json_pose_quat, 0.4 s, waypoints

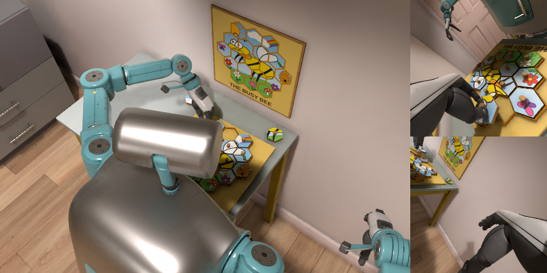R 379 -404 192, 0 0 -100, 97 26 0, 96, tips 15 -12 123, 21 106 124, 4 106 125. L 519 233 80, 1 0 -100, 8 100 0, 1, tips 15 -36 124, 16 -58 125, 7 -45 63. Base. Camera -107 -329 1104, 44 40 -80, 61 -79 -5
{"right": {"position": [0.379, -0.404, 0.192], "rotation": [0.001, 0.610, 0.793, 0.002], "gripper": 0.096, "thumb": [0.015, -0.012, 0.123], "index": [0.021, 0.106, 0.124], "middle": [0.004, 0.106, 0.125]}, "left": {"position": [0.519, 0.233, 0.080], "rotation": [0.005, 0.039, 0.999, -0.001], "gripper": 0.001, "thumb": [0.015, -0.036, 0.124], "index": [0.016, -0.058, 0.125], "middle": [0.007, -0.045, 0.063]}, "base": [0.000, 0.000, 0.000]}

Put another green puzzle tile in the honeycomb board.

{"right": {"position": [0.379, -0.403, 0.192]}, "left": {"position": [0.497, 0.234, 0.071], "rotation": [0.002, 0.236, 0.972, -0.002], "gripper": 0.000, "thumb": [0.016, -0.045, 0.121], "index": [0.018, -0.049, 0.122]}}
